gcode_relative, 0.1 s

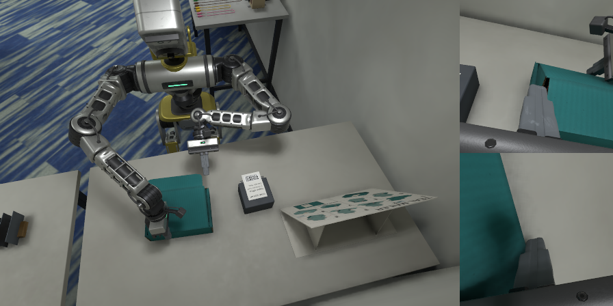R 615 -94 80, 34 7 -94, 94 -1 34, 0. L 434 70 183, 89 -1 -46, -1 -100 0, 0. Base. Camera 863 99 979, -53 7 -84, 14 99 0

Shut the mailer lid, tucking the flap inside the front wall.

T2 G91 G1 X-2.0 Y-20.5 Z3.3 A0.0 B0.8 C-0.1 S0.0
